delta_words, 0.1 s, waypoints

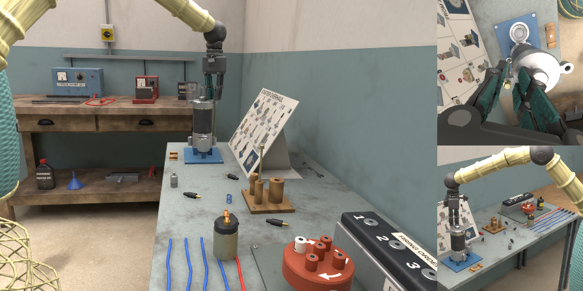R -15 145 1176, 1 100 0, -91 0 42, 21. Base. Camera 392, 1 29 96, 100 -3 0

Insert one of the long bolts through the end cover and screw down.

R right 4 up 2 near 1 ccw 21 B500500500
